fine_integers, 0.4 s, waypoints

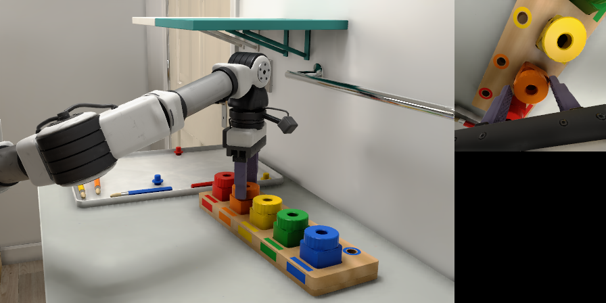R 736 -155 77, 0 0 -100, -64 -77 1, 63. Base. Camera 355 -1025 402, 35 90 -26, 93 -36 1
73594,-15511,7738,29471,-10752,-55,6268,0,0,0

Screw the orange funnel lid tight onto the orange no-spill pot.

73539,-15538,7806,31234,3305,-92,6268,-7,-16,-1
